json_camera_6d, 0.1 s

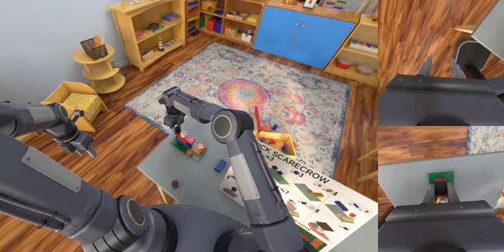R -67 15 842, 0 62 79, 61 -63 49, 31. L -414 109 655, 0 62 78, 98 14 -12, 45. Base. Camera 767, 0 -62 -78
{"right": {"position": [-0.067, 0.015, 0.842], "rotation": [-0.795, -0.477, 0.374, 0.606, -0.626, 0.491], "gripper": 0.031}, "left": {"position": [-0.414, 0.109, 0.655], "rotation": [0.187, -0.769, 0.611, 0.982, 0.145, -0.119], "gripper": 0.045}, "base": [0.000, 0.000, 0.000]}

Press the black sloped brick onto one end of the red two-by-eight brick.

{"right": {"position": [-0.067, 0.015, 0.842], "rotation": [-0.795, -0.477, 0.374, 0.606, -0.625, 0.492], "gripper": 0.042}, "left": {"position": [-0.414, 0.109, 0.654], "rotation": [0.188, -0.769, 0.611, 0.982, 0.146, -0.118], "gripper": 0.045}, "base": [0.000, 0.000, 0.000]}
